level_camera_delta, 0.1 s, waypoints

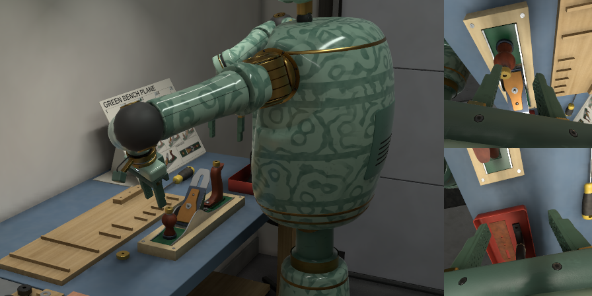R 12 543 1871, -1 100 0, -90 -1 44, 80. L -164 599 1511, 16 93 33, -65 -15 74, 44. Base. Camera 1616, 0 30 95, 100 0 0

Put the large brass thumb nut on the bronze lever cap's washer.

R500500500500498500500 L426566442466532525500 B500500500
